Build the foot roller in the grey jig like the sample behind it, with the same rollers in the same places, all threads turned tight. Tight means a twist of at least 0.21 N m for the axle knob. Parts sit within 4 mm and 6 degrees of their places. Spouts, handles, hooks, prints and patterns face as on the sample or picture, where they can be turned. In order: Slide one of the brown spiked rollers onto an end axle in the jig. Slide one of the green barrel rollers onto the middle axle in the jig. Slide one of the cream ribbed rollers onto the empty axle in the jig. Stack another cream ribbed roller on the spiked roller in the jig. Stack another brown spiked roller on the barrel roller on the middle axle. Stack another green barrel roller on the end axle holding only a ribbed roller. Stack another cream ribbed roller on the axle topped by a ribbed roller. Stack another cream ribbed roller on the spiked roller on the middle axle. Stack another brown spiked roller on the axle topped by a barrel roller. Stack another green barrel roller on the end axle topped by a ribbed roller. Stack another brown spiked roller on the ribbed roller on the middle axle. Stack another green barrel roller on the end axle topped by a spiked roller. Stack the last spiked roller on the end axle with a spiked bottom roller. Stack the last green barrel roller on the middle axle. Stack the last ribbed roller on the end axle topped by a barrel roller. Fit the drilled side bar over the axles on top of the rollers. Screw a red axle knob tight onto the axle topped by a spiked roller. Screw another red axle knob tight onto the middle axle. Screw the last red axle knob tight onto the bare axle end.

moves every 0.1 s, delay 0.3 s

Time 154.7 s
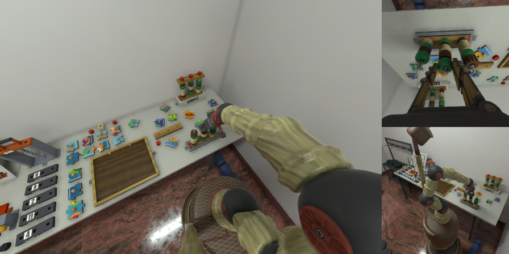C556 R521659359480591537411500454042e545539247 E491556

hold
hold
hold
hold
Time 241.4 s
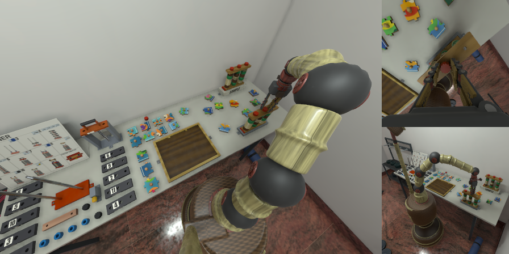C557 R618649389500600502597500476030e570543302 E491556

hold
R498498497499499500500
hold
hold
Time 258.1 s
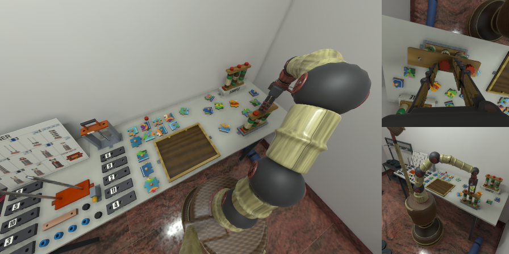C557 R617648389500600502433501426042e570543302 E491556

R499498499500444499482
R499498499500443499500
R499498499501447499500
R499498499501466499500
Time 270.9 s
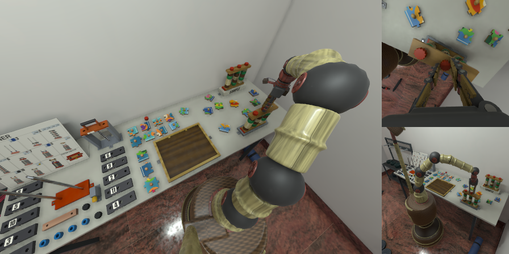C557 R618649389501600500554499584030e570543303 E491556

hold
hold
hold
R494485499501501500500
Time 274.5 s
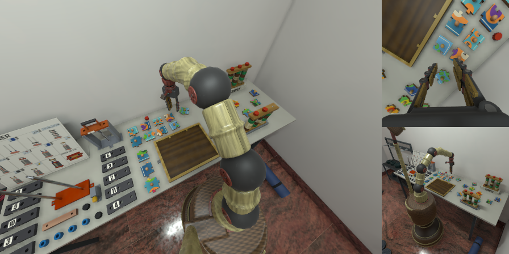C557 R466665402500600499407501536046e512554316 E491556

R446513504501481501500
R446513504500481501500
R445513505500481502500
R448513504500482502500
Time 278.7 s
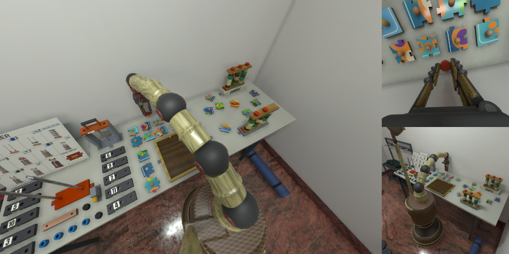C557 R420680407500600500405500470030e483585328 E491556

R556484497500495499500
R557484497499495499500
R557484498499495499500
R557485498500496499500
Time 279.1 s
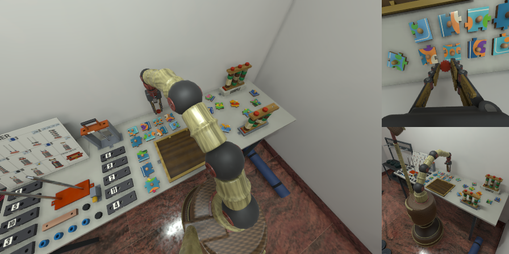C557 R442674406499600500407499463030e496569324 E491556

R556485498500496499500
R556485497500496499500
R556484498500495499500
R556484498500495499500
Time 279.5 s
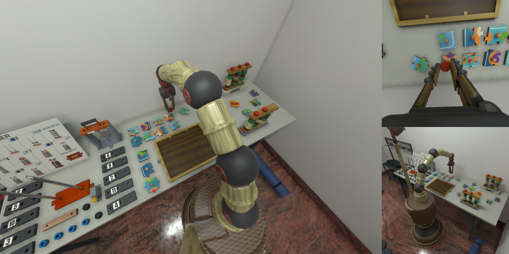C557 R465668406499600500410499457029e508559320 E491556

R556485498499496500500
R556486498499496500500
R557485498500495499500
R557484498500495499500
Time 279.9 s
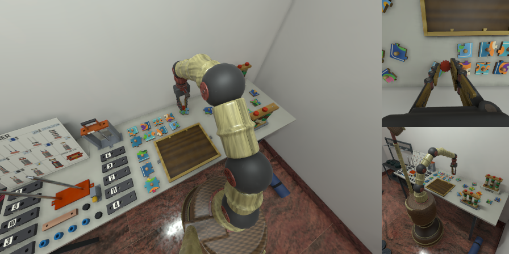C557 R488663405500600500413500451029e520551315 E491556

R556484498500496499500
R556485498500496499500
R556485498500496499500
R556485498500496500500
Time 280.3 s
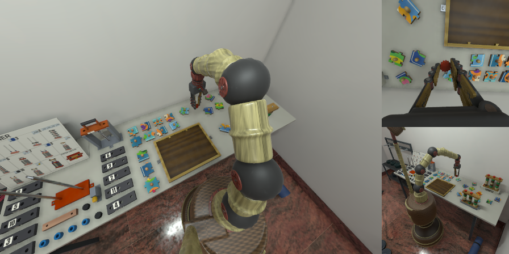C557 R511657405499600500417499445029e530546311 E491556

R556484498500495500500
R557486498499495499500
R557486498500496499500
R556486498500496499500
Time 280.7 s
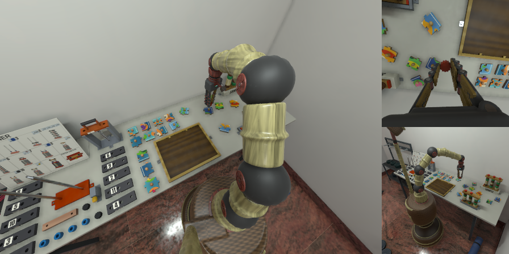C557 R534651404499600500420499440029e539543308 E491556

R556485498500495499500
R556486498500494499500
R556489498500493499500
R556491498500494499500
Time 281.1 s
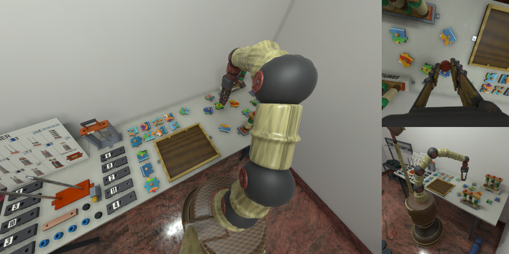C557 R557646404499600500424499435029e548541306 E491556

R556492498500496499500
R556493498500497500500
R556494498500497500500
R556496497500497499500
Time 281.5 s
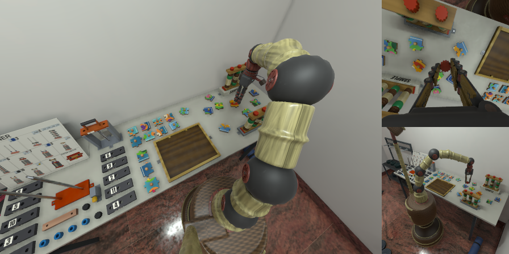C557 R581642403500600500430499428029e556542306 E491556

R556497497500496499500
R555498497500496499500
R553500498501496499500
R548501498501496499500
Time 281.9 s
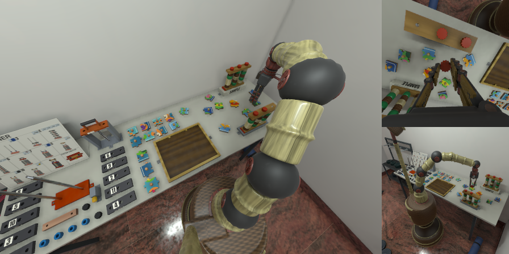C557 R604641403499600499434499425029e565544309 E491556

R536500498
R523499498500499499500
R511498498500499499500
R504498498
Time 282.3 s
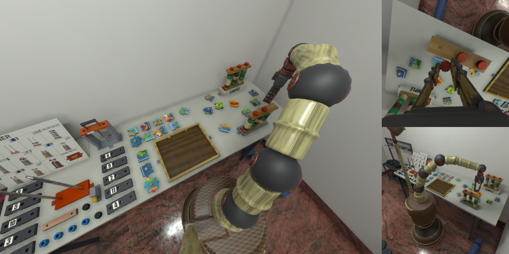C557 R626641402499600500438499421029e575549312 E491556

R501498499
hold
hold
hold
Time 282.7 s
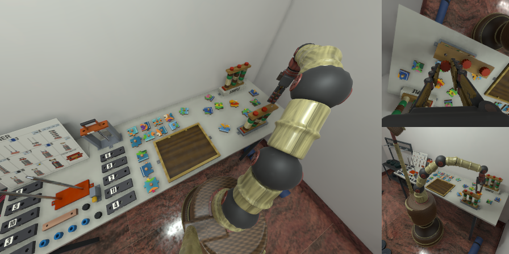C557 R631641402500600500439500421029e578551313 E491556

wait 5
R497499499
hold
R497498499
hold
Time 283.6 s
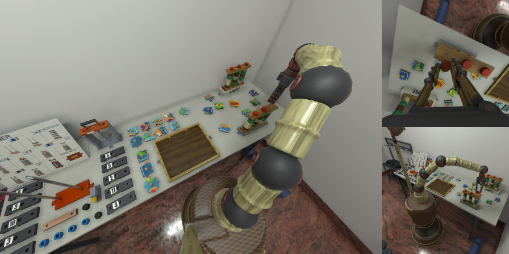C557 R631642402500600500439500421029e579551313 E491556

R499498498
hold
R504500495
R511504489
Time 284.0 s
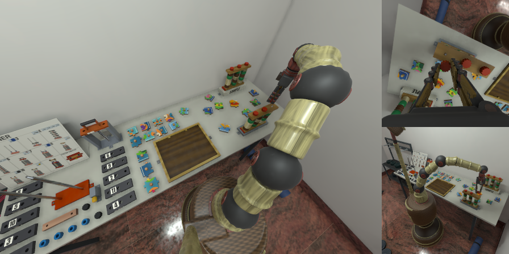C557 R630642402500600500439500421029e578551313 E491556

R513506487
R509506490
R503505494
R500505498
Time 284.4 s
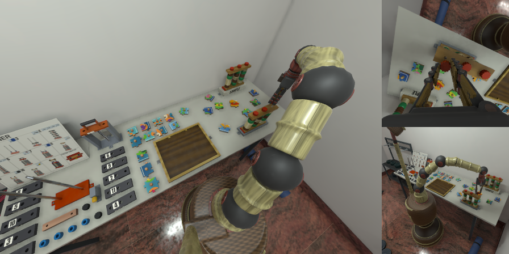C557 R633643399500600500439500421029e579551313 E491556

R499504499
R499504499
hold
R499500498
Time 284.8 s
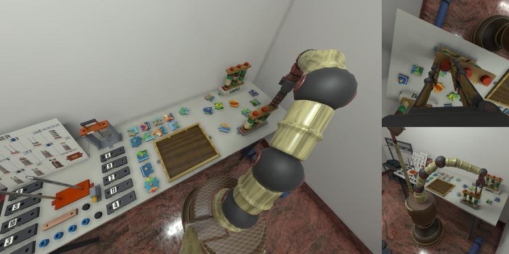C557 R635646398500600500439500421029e580551312 E491556

hold
hold
hold
R499498499500511500500
R499499499500528499500
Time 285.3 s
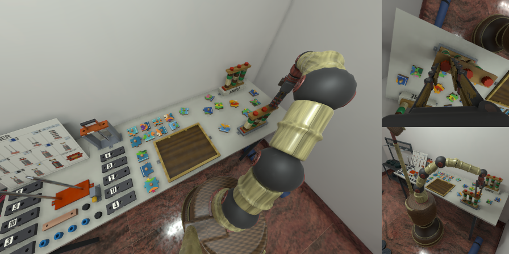C557 R635648398500600500439500421029e580552312 E491556

R499499499500540499500
R499499499500543500500
R499499498500544500500
R499500498500544500500
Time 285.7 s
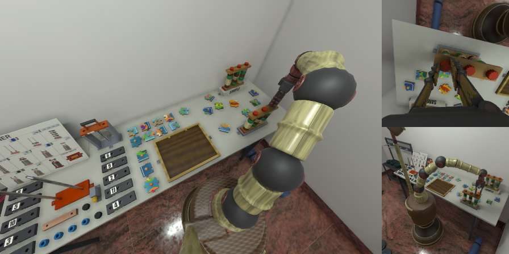C557 R635648398501600500421500439029e580552312 E491556

R499500499500544500500
R499501499500543500500
R499501499500543500500
R499500499500544499500
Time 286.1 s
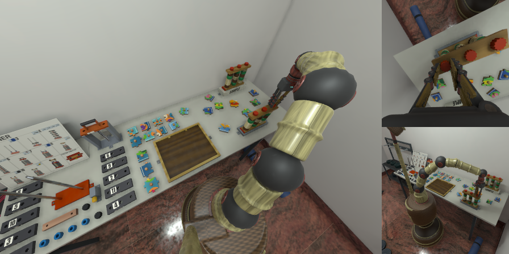C557 R635648398500600500400500497029e580552312 E491556

R499500499499544499500
R499500499499544499500
R499500498499544499500
R499500498500544500500
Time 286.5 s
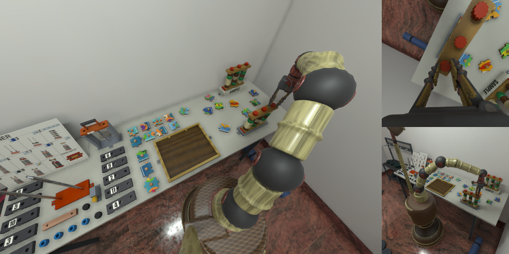C557 R635648398500600500418500557029e581552313 E491556

R499500498500544500500
R499499499499544500500
R499500499499544500500
R499500499500544499500
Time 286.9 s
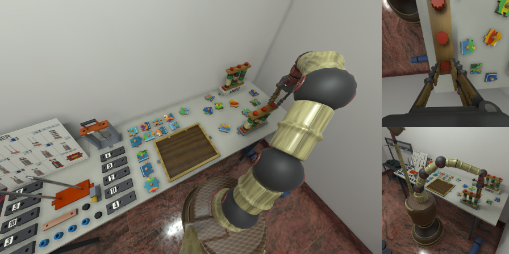C557 R635648398499600500467499595029e581552312 E491556

R499499499500544499500
R499499499500543500500
R499499499500543500500
R499499499500544500500
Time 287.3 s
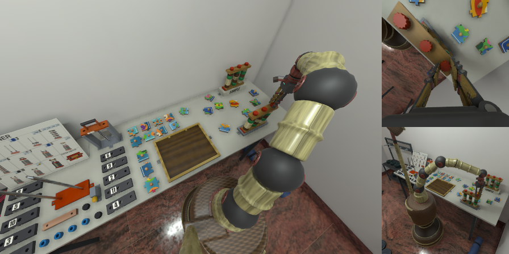C557 R635648398500600501530499595029e581552312 E491556

R499499499500544499500
R499499499500544499500
R500499499500544500500
R500499499500544499500
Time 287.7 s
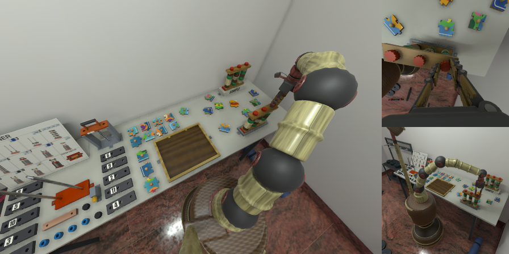C557 R635648398500600501580499560029e580551312 E491556

R500499499499544499500
R499499499499540500500
R499499499500524499500
R499499499500509499500
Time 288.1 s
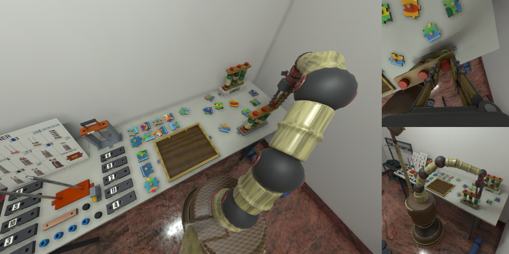C557 R635648398500600501600500500029e580551312 E491556

hold
hold
R499497499
hold
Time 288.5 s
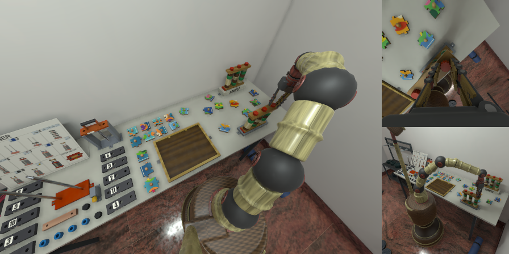C557 R635648398501600501596500471029e580551312 E491556

hold
R499496498
hold
hold
R499495499
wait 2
R499497499500500500512
R500499499
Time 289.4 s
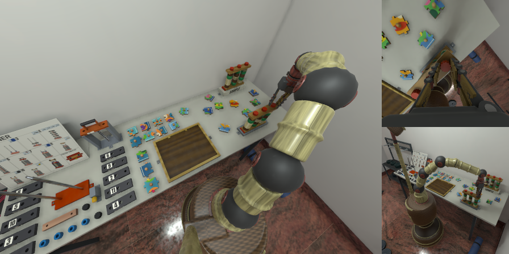C557 R634648397501600501596500471029e580551311 E491556

R500499498500498500500
R499499498499496499500
R499499499499496499500
R499499499500493500500
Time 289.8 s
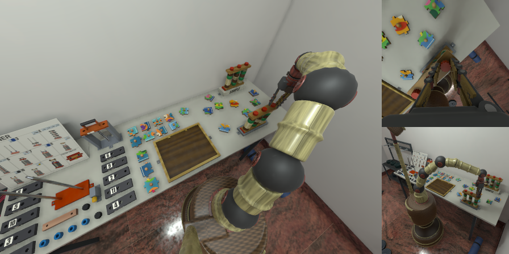C557 R635648398500600501596500471029e580551312 E491556

R500499499500475500500
R499498498500456500500
R498498499500446500500
R499498499500444500500
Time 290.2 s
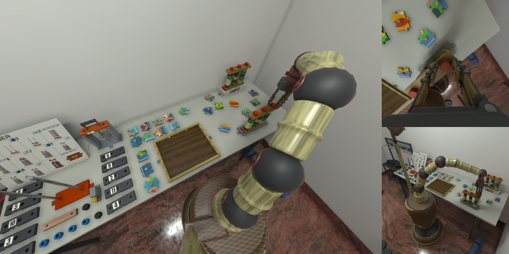C557 R635648398501600500598499481041e580551312 E491556

R499498498500443500500
R499498498500444500500
R499498499500444500500
R499498499499444500500
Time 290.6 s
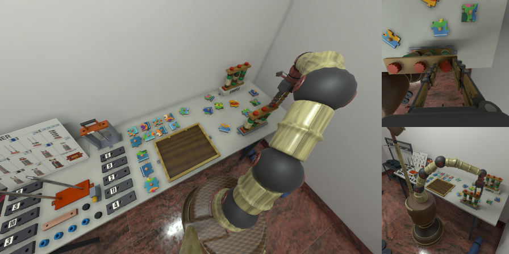C557 R635648398501600501584499555041e580551312 E491556

R499498499499443500500
R499498499500443500500
R499498499500444500500
R499498498500444500500
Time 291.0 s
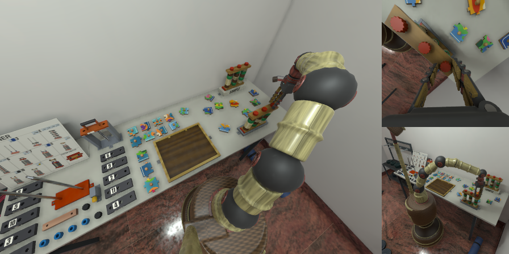C557 R635648398501600501518499598041e580551312 E491556

R499498499500444500500
R499498499500444500500
R499498499500444500500
R499498499500444500500
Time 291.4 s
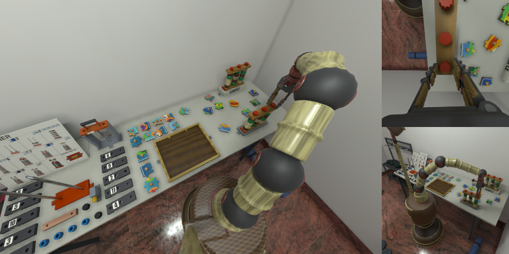C557 R634648398500600501441500580041e580551312 E491556

R499497499500444500500
R499497499500443499500
R499498498500443499500
R499498498500444500500
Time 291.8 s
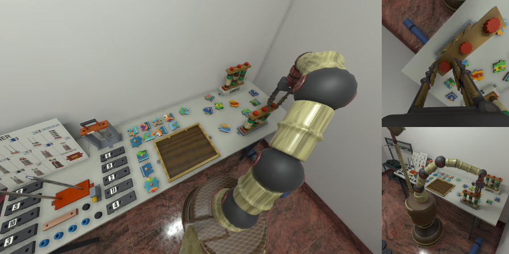C557 R634648398500600501401500513041e580551312 E491556

R499498499500444500500
R499498499500444500500
R499498499500444500500
R499498499500444500500
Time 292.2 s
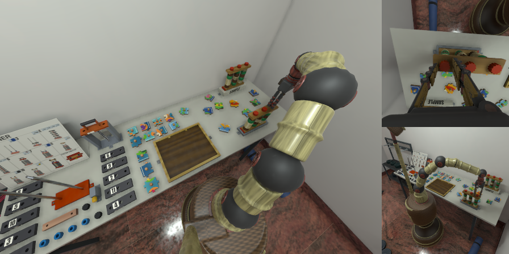C557 R634648398500600501423501437042e580551312 E491556

R499498499500444500500
R499498499500443499483
R499498499500443499500
R498498498500447500500
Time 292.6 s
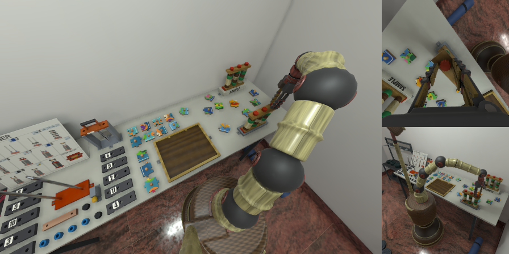C557 R634648398500600501492501400041e580551312 E491556

R499498498500467500500
R500498499500487500500
hold
R499498499
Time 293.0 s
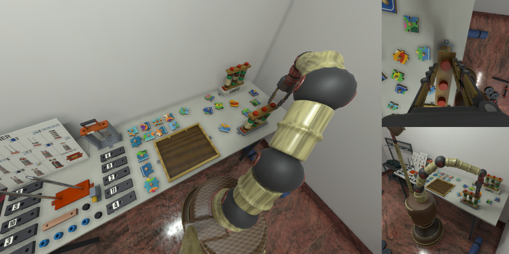C557 R634648398501600500564500423040e580551312 E491556

hold
hold
R499498499500523500490
R499498499500546500500
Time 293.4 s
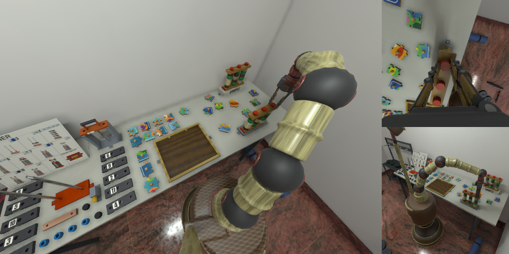C557 R634648398501600500567500426030e580551312 E491556

R499498499500556500500
R499498498500557500500
R499498498501557500500
R499498498501557500500
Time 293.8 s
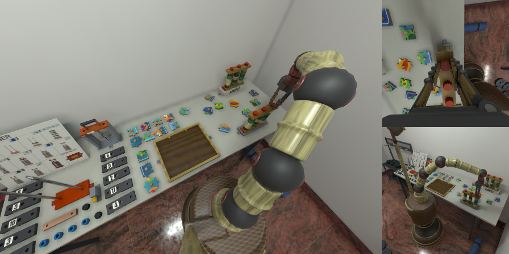C557 R634648398500600500532500405030e580551312 E491556

R499498499500557500500
R498498499500557500500
R498498498501557500500
R498498498501557500500
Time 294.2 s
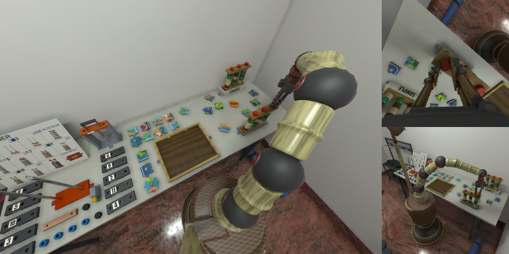C557 R634648398500600500452500412029e580551312 E491556

R498498498501557500500
R498499498500557500500
R498499498500557500500
R497499498500557500500
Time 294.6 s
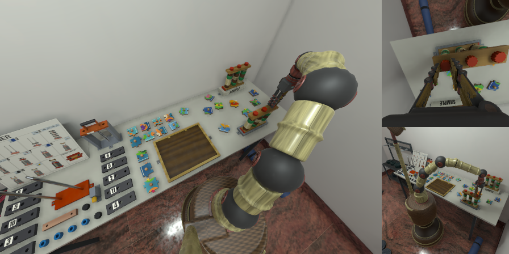C557 R634648398500600501403500475029e580551311 E491556

R497499498500557500500
R497499498500557500500
R497499498500557500500
R497499498500557500500
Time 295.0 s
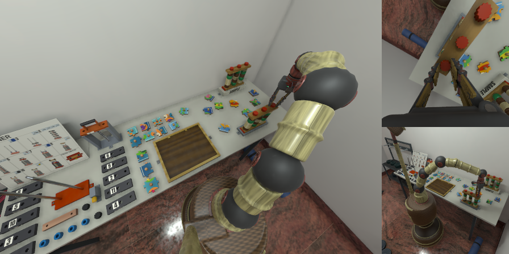C557 R634648398500600501416500554029e580551311 E491556

R496499498500557500500
R496499498500557500500
R496499498500556500500
R497499499501556500500
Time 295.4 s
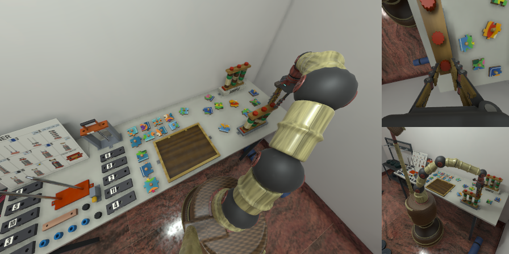C557 R634648398501600501482499598029e579551311 E491556

R497499499501557500500
R497499499501557500500
R498499499501557500500
R498499499501557500512
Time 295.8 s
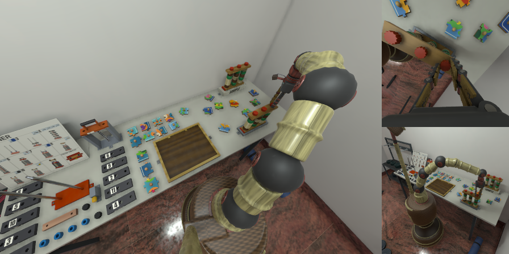C557 R634648398501600500559499581029e579551312 E491556

R498499499501557500500
R498499499501553500500
R499499499501533500500
R499498499501507500500
